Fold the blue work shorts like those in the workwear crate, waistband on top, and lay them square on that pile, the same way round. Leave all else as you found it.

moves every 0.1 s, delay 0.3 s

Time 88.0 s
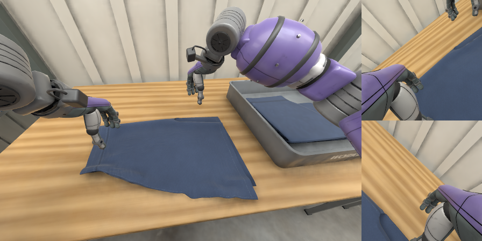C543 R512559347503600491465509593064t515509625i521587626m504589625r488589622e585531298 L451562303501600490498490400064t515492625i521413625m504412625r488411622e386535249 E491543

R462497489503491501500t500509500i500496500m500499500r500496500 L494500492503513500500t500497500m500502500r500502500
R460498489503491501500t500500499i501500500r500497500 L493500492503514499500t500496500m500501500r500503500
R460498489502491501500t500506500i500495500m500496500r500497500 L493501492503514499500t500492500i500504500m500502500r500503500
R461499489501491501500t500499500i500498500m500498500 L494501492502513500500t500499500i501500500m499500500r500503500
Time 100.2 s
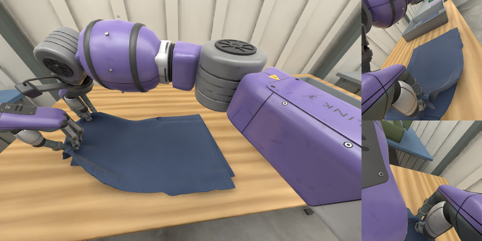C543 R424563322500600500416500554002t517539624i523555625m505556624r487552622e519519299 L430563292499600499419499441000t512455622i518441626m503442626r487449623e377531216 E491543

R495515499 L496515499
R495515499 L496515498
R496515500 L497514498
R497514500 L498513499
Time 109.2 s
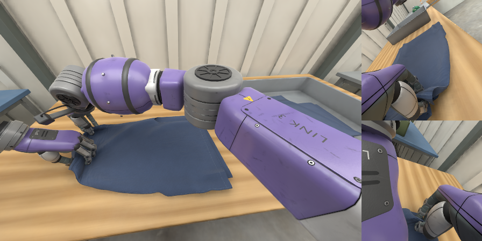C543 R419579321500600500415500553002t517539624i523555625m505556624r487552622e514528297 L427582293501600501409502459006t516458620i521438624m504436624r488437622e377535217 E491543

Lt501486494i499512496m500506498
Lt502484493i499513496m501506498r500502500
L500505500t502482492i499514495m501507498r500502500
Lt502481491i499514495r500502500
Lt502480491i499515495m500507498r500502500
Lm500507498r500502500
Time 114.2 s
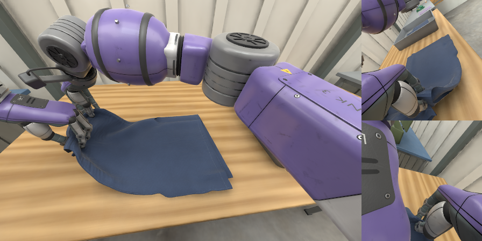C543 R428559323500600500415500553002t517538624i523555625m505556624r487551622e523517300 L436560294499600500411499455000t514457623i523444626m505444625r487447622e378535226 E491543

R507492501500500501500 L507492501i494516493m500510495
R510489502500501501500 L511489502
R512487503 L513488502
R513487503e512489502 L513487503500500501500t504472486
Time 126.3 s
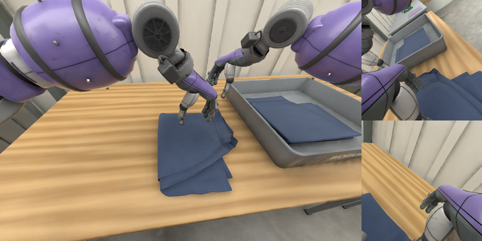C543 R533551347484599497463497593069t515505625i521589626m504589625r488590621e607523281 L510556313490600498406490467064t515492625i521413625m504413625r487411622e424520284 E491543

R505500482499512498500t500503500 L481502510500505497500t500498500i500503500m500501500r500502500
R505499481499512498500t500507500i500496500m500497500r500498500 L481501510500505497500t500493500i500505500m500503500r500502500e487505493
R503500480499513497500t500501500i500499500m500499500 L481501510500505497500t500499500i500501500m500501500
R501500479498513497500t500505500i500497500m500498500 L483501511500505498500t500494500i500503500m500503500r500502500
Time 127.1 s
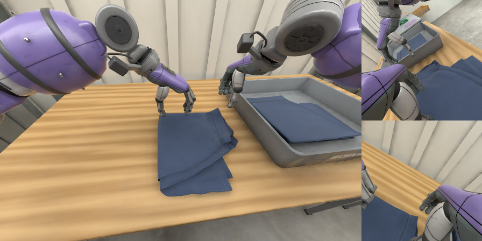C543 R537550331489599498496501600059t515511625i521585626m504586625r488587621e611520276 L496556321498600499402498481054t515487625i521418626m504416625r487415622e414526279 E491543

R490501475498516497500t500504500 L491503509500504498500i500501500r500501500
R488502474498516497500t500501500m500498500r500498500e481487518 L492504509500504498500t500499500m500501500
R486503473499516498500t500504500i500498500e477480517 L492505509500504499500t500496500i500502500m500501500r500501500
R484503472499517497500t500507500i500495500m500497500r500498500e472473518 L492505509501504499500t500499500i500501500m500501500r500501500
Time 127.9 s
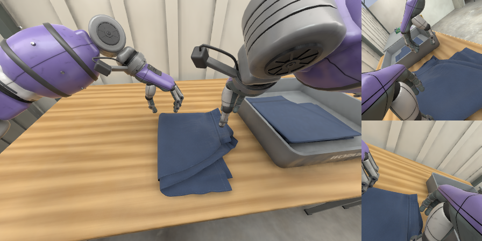C543 R530552311496600500540502592051t515515624i521581626m504582626r488583621e598510287 L487559328503600500400503492053t515487625i521419625m504418625r487418622e413530278 E491543

R481505480500515498500e458479511 L496505506501502499500
R482506483500515498500e460481508 L497506504500501499500
R482505485500514499500e462482504 L498505503500501499500
R482506487500513499500e464486503 L499504502
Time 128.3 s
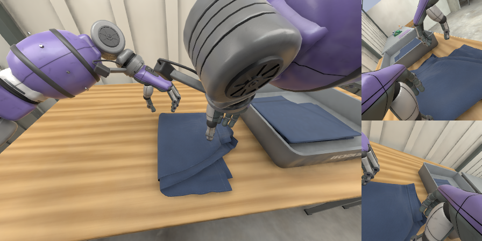C543 R522554301499600500560500580052t515514624i521580625m504580626r488581621e582498293 L485561332505600500400505497052t515487624i521420626m504419625r487419622e414532279 E491543

R482506489500512499500e466493504 L499503502
R481507491500512499500e466498505 L500503501500500499500
R480508492500511498500e467500505 L500504501
R480508493500510498500 L499504501
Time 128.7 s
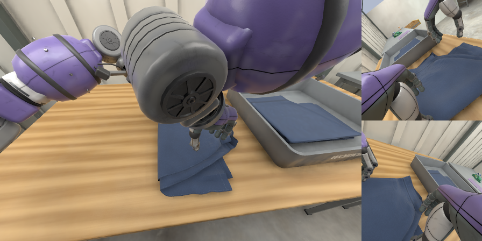C543 R515556295502600501575498567052t515514624i521580625m504580626r488581621e566491295 L485563333506600500400506498052t515487624i521420626m504419625r487419622e414533279 E491543

R481507494500510499500 L499503501
R481508494500510499500 L500503500
R481508495500508499500 L500503500
R481508496500507499500 L500502500501500499500
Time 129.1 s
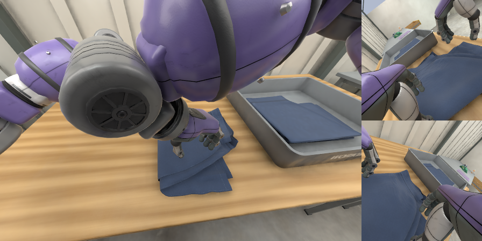C543 R507559291504600500584496554052t515514624i521580625m504580626r488581621e552491297 L484564333507600500400507498052t515487624i521420626m504419625r487419622e414534279 E491543

R482507498501507499500 L500502500
R483507498501507499500
R484507498501506499500 L500502501
R485506499500505499500
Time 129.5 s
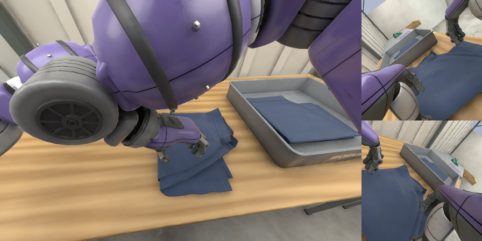C543 R499562289506600500590494543052t515513624i521580625m504580626r488581621e541493297 L484565333508600501400508498052t515487624i521420626m504419625r487419622e414535279 E491543

R486506500500505499500 L500502500
R488505500501504500500
R493503500501503500500e493507501
R498501500
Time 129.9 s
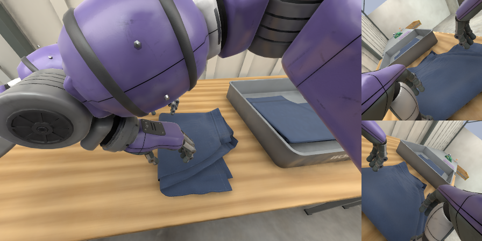C543 R493565289508600500593492535052t515513624i521580625m504580626r488581621e532496297 L484566333508600501400508498052t515487624i521420626m504419625r487419622e414536279 E491543

hold
hold
R499504500 L499504500
R499507500e499510504 L498507500
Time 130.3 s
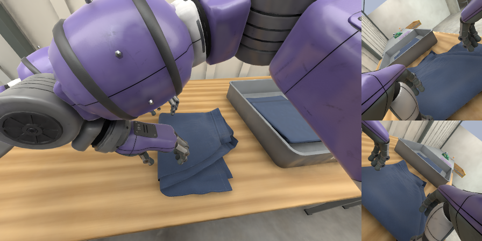C543 R490566289508600501595492531052t515513624i521580625m504580626r488581621e529498297 L484566333508600501400508498052t515487624i521420626m504419625r487419622e414536278 E491543

R498511500e498517506 L498511500
R498512500e499517506 L498513500
R498514500e497518505 L497515499
R497514500e498518505 L497514500
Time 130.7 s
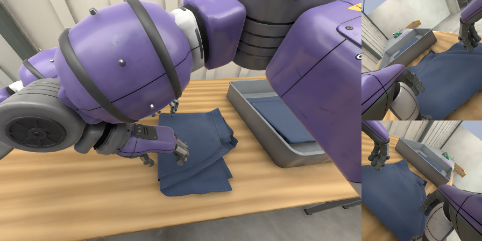C543 R490568289508600501595492532052t515513624i521580625m504580626r488581621e528500297 L484568333508600501400508498052t515487624i521420626m504419625r487419622e414537278 E491543

R497514500500500501500e498516504 L498514500
R497513500e497515503 L498514500
R498512499 L498511499
R499510499 L498509499
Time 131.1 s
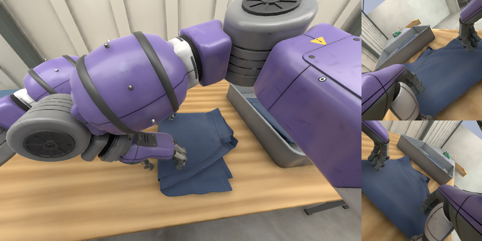C543 R489574289508600501595492532052t515513624i521580625m504580626r488581621e527507300 L483574333508600501400508498052t515487624i521420626m504419625r487419622e413539277 E491543

R499505500 L499505500
hold
R500500500 L500500500
hold
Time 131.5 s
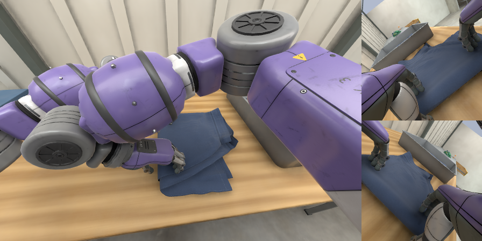C543 R488578288508600501595493532052t515513624i521580625m504580626r488581621e526512300 L482578333508600501400508498052t515487624i521420626m504419625r487419622e412542276 E491543

hold
R500501500 L500502500
R500503500 L500503500
R500504500 L500504500
R500504500 L501505500
R500504500 L501505500
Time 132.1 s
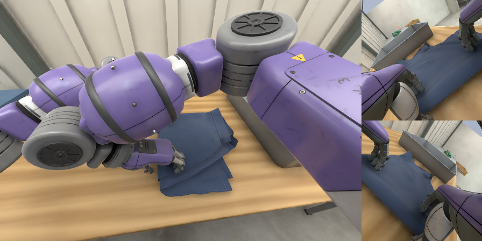C543 R488578288507600501595493532052t515513624i521580625m504581626r488581621e526512300 L482579333508600501400508498052t515487624i521420626m504419625r487419622e412542276 E491543

R501504500 L500505500
R501503500 L500505500i500499500
R501503500
R500503500 Lm500499500
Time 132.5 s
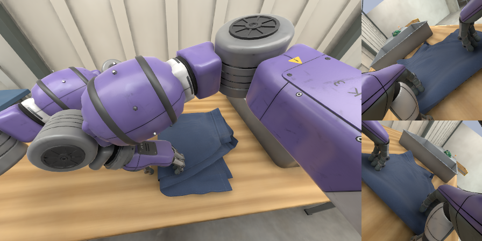C543 R488580288508600501595493532052t515513624i521580625m504580625r488581621e526513301 L482580333508600501400508498052t515487624i521420625m504420625r487419622e412543276 E491543

L500504500
Ri500501501 Li500498500
R501503501m501501500 L500504500
Lm500498501
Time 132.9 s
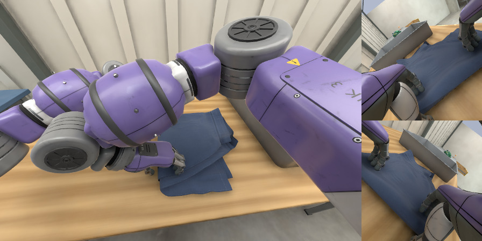C543 R488581289508600501595492532051t515513624i521580625m504580625r488581621e526514301 L482581333509600501400509498051t515487624i521421625m504420625r487419622e412544276 E491543

hold
R500503500
Li500497500
Rt500502500i500499500m500499501r500498500 Lt500498501i500500501m500501501r500502500
R501503501t500504500i500497500r500493500 L501505500t500496500i500502500m500501500r500507500
R502503501t500502500r500498500 L502505500t500498500m500502500r500502500
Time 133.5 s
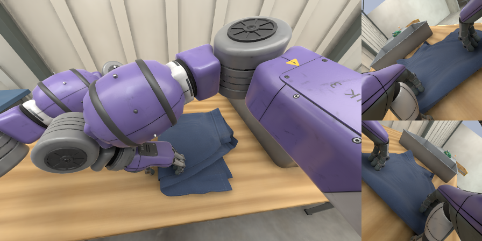C543 R488581289508600501595492532051t515513624i521579626m504580625r488581621e526514301 L482581333509600501400509498051t515487624i521420625m504420625r487419622e412544276 E491543

R502503501t500504500m500499500r500495500 L502505500t500496500i500502500r500505500
R502503501t501510499i499494499m500497500r500496500 L502504500t500490499i500506500m500503500r500504500
R502503501t500501500i500499500m499500500r500498500 L502504500t500498500i500502500m500503501r500502500
R502503501t500506499i500494499m500498500r500496500 Lt500494499i500504499m500502500r500504500
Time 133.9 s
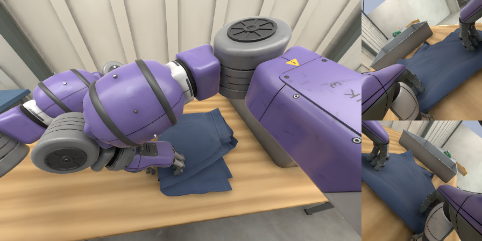C543 R488581289508600501595492532047t515516624i521578626m504578625r488577622e526514301 L483581333509600501400509498047t515484624i521422625m504422624r487423622e412544276 E491543

R502503501t499499500i500498500r500499500 L501505500t501486497i500510499m500505500r500505500
R502503501t500503500r500497500 L502505500t502475494i500515498m500507499
R502503501t501514497i499492499m500497500 Lt502474492i499517497m500508499
R502503501t502526493i499486497m500494499r500498500 L501505501i499515496m500508499r500504500
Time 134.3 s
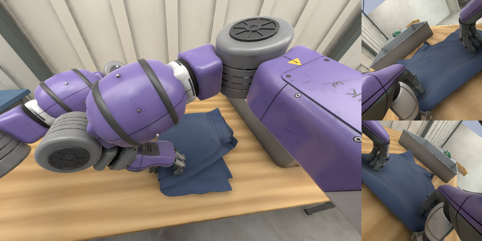C543 R489581289508600501595492532040t515521624i521575625m504576624r488574622e527514301 L483581333509600501400509498039t515479624i521425625m504425625r487426622e413544276 E491543

R502504501t503530490i499482496m500492499r500498500 L500505501t500494498i500511497r500505500
R502504501t502522492i500484496m500491498r500496500 L500505501t499500501i500508499r500506500
Rt501513495i500487497m500493499r500495500 L500505501t499502502i500506500
R501503501t500509497m500495499r500495500 L500505501m500502501r500504500
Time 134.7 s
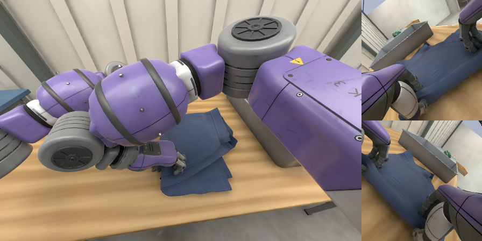C543 R490581289508600501595492532024t517533622i521570624m504572624r488571622e527514301 L485581333509600501400509498008t517457619i520435624m504433623r488431622e413544277 E491543

R502503501t500508497m500496500r500496500 L500505501t499501501r500503500
R502503501t500508498i500490498r500496500 L501505501t500499500i500505499m500502501r500503500
R502503501t500508498m500497500 Lt500497500i500505499r500503499
R503504501t500511496i500489497m500496500r500497500 L501505500t500494499i500506499m500502500
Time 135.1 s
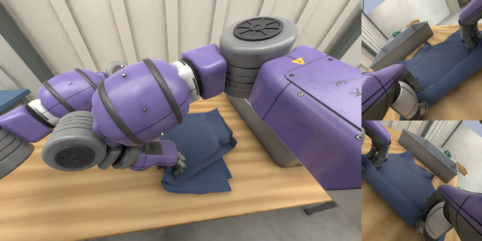C543 R491581289508600501595492532006t517543619i521563624m504564623r488566622e528514302 L485581333509600501400509498009t516461621i521437624m504436624r487437622e414544277 E491543

R503504501r500497500 L501505500t500489496i500509497m500504499
R503503501t500515494i499487496m500495499 L502506501t501486495i499511497m500505499r500502500
Rt501517492i499486495m500494498 L502505501t501484493i499512496m501505498r500503500
R503504502t501519492i499485495r500498500 L502505501t501481492i499514495m501506498
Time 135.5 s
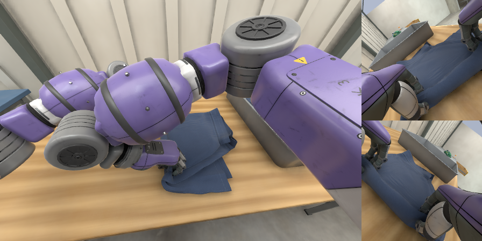C543 R491581290508600501595492532005t517542621i521562624m504563624r488562622e529513302 L486581333509600501400509498008t517462622i521439625m504438624r487440622e414544278 E491543

R503504502t501520491i500484494m500494498 L502505501t502478490i500516494m501507498
R504503501 L503505501t502477490
Rt501520490i499483494m500493498r500498500 Lt502477489i499517494m500507498r500502500
R503504502i499483494 L503505500t502476489
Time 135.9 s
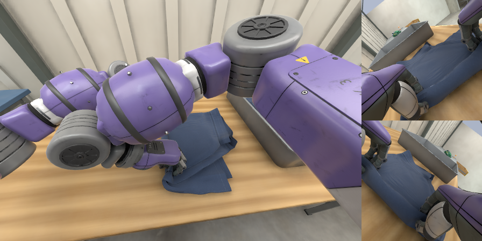C543 R492581290508600501595493532004t517543621i520561624m504561624r488560622e530513302 L487581333508600501400508498006t517460622i520440625m504440624r487442622e415544278 E491543

R503504502t501521490 L503505500m500507497r500502500
R503503501i500482494 Lt502475488i500518493m500507497r500502500
R503503501m501493497r500499500 L502505501m500508497
R502504501t501522489i499482493r500498500
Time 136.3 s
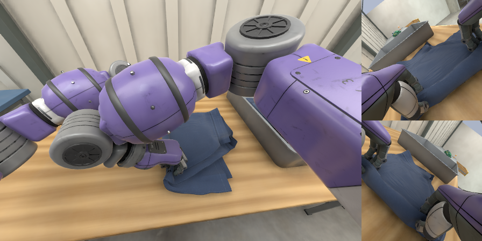C543 R493581290507600501595493532003t517543621i520561625m504560624r488558622e531513302 L487581333508600501400508498005t517460622i520440625m504441624r487443622e415544278 E491543

Rt501523489m501492497
Lt502474488i499518493r500502499
Ri499482493 L501504500
hold
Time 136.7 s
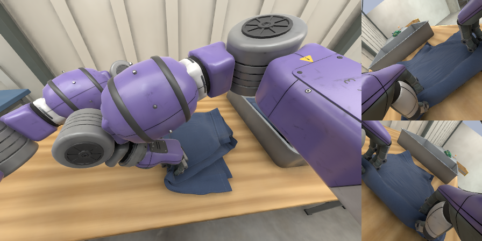C543 R493581290507600501595493532003t518542621i521561625m504560624r488557622e531513302 L488581333508600501400508498004t517461622i521441625m504442624r487444622e415544278 E491543

R502503501 L501505500i499519493
Lm501508497
hold
Ri499481493 Lt502473487r500502500
R501503501 L501504500
R502499501e502495500 L501500500
R503494501500499501500m500492497r500499499e503488498 L502496501499500501500m500508496
R504489501t502524489e505478496 L503490501499500502500
R504485501500500502500r500499500e506473494 L504485501500500503500t501472487i497518492
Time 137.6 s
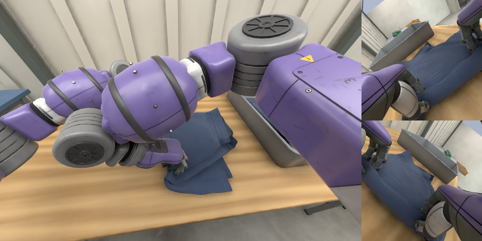C543 R493580290507600501595493532003t517542622i520561625m504560624r488556622e531513302 L488580333508600501400508498004t518461623i523442625m505442625r487445622e415544278 E491543

R504482501t502524488i500480492m500492497r500499500e507472493 L504482501m500508497
R505480502499500502500t502525488r500498500e509478494 L505480502500500502500
R506480502 L506479503499500502500i498519492r501502500
R507479503m501491496 L507479503m500509496
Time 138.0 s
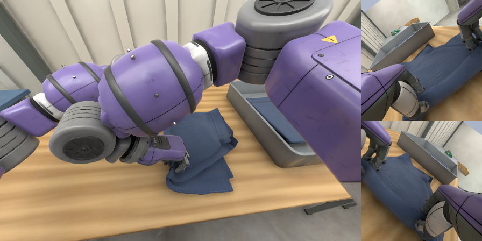C543 R494576291506600501594494532002t517543622i520561626m504559625r488556621e533505300 L489577333506600500400506498003t518461623i523442625m505443624r487446622e417541279 E491543

R508479503500500501500t501525487i499479492 L507479503500500502500t502472486
R508479502500500502500 L508478502i501520492
R509479502 L509478503500500502500
R510479503r500499500 L510479503
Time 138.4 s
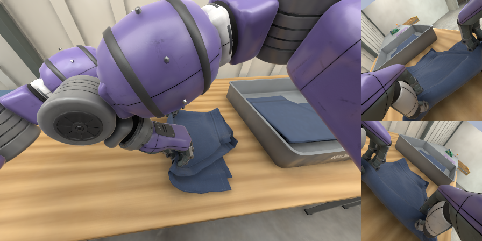C543 R497568291504600500595496532002t518543623i521561626m504559625r488554622e537498299 L491568334503600499400503498003t516460623i519441625m504443624r488446622e420536282 E491543

R510480504500500501500t501526487 L510481503500500501500r500502499
R510482503 L510482503
R509484503i498479491 L510483503
R508485503 L509485503500500501500
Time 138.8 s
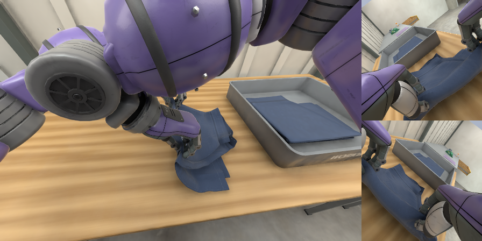C543 R500559292502600500595498532002t518543623i522561626m504559625r488554622e544493298 L494560336501600499400501498003t518461623i523442626m504443624r488447622e424531284 E491543

R508487503m500490496 L508487503e510488503
R507490502500500501500r500499500e510493496 L506490502e507490502
R504494501 L504494501
Ri496479491
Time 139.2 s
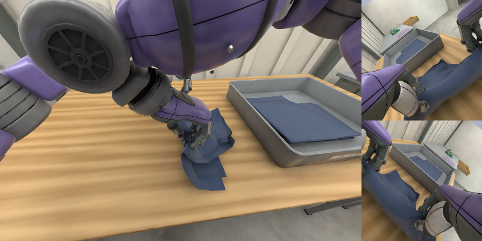C543 R504552294501600500595499532002t519543623i524561626m504559625r488554622e550490296 L498553337500600499400500498003t518461623i523442626m504443624r488447622e429526286 E491543

Rt500527486
hold
Ri498478491
hold
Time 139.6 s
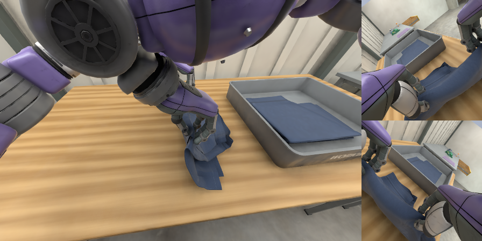C543 R506550294500600500595500532002t519542623i523561626m504558625r488553622e552489295 L500550337500600500400500498003t518461623i523442626m504443624r488447622e431524287 E491543

hold
R500499500 L500499500
R500496500 L500496500
R500491500e501494500 L500490500e505502500
R500485499e501488499 L500484499e508500500
R500480499e501481497 L500479499e509493499
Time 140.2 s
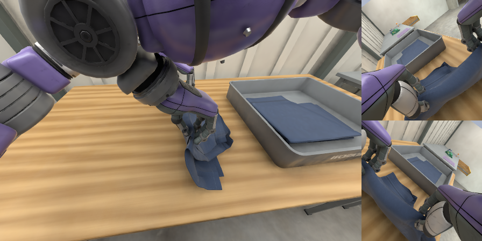C543 R506550294500600500595500532002t518542623i522561626m504558625r488553622e552489295 L500550337500600500400500498003t518461623i523442626m504443624r488447622e431524287 E491543

R500476500e501478495 L500476500e509487499
R500474500e502477495 L500474500501500500500e509485499
R500475500e501477495 L501475500e509484498
R500476500e501477495 L500475500e508481498
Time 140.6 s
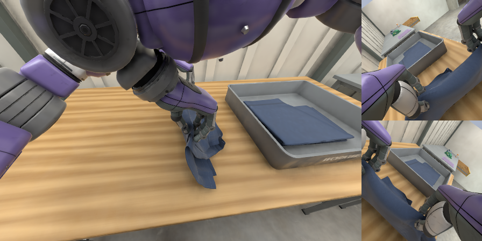C543 R506549296500600500595500532002t518542623i522561626m504558625r488553622e553490296 L500549339500600500400500498003t518461623i523442626m504443625r488447622e434529288 E491543

R500479500e501479496 L500478500e507482498
R500479500e501480496 L500479500e506482498
R500479500e501480497 L500480500e506482498
R500478500501500500500e501478496 L500478500e506480498
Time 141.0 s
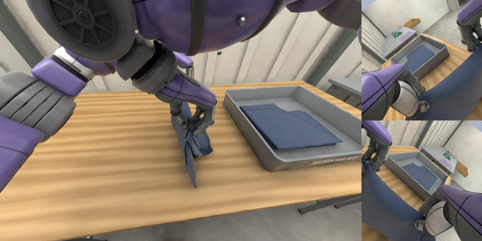C543 R505547298500600500595500532002t518542623i522561626m504558625r488553622e553489296 L500547341500600500400500498003t518461623i524442626m504443625r488447622e437530290 E491543

R500478500e501478496 L500477500e506480498
R500478500e501479496 L500477500e506480498
R500479500e501480497 L500479500e505481498
R500480500e501480497 L500480499e505481497
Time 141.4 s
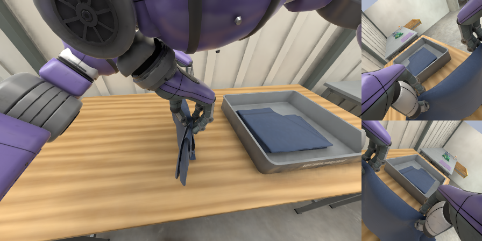C543 R505547300500600501595500532002t518542623i522561626m504558625r488553622e553489296 L499547343500600500400500498003t518461623i524442626m504443625r488447622e439531291 E491543

R500478500e501478497 L500478499e506479497
R500476499e501477496 L500476500e507477497
R500478499e501478496 L500477500e507477496
R500478500e501478496 L500478500e508477496
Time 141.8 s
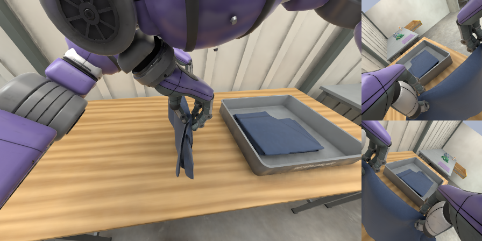C543 R505547302500600501595500532002t518542623i522561626m504558625r488553622e553489296 L499546344500600500400500498003t518461623i524442626m504443625r488447622e441532292 E491543

R500477500e501477495 L500477500e509476495
R500479500e500479496 L500480500e509477495
R500484500e500481496 L500485500e509479494
R500491500499500500500e500487497 L500492501e508486495
